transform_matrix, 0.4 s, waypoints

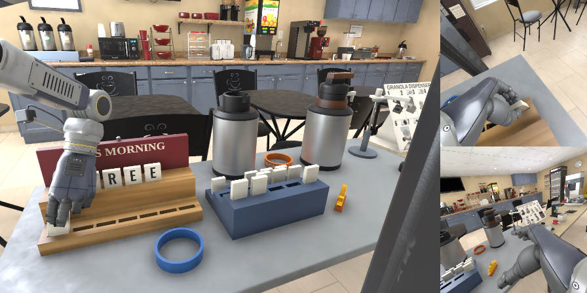R 299 -304 1049, 52 62 -58, 85 -45 28, 96, tips 15 -12 123, 21 106 124, 4 106 125, -13 107 122, -28 104 102. L 232 494 832, 2 38 -93, 87 45 20, 8, tips 16 -33 124, 24 -56 125, 7 -56 126, -10 -43 56, -22 -41 51. Base. Camera -141 107 1173, 91 14 -39, 16 -99 2
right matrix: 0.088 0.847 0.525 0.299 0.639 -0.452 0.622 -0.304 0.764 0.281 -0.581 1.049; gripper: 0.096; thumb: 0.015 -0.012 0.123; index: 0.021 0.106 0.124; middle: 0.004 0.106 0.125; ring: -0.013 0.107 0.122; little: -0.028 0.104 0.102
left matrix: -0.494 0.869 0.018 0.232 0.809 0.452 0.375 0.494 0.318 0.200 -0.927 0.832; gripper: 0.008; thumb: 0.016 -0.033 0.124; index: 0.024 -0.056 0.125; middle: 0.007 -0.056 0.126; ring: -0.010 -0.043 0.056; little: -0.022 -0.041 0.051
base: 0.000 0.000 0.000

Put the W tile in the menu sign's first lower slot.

right matrix: 0.087 0.846 0.525 0.298 0.639 -0.452 0.622 -0.304 0.764 0.282 -0.580 1.049
left matrix: -0.500 0.863 0.067 0.228 0.845 0.470 0.256 0.503 0.189 0.184 -0.964 0.823; gripper: 0.000; thumb: 0.016 -0.044 0.121; index: 0.023 -0.051 0.123; middle: 0.006 -0.049 0.122; ring: -0.010 -0.042 0.056; little: -0.021 -0.041 0.052
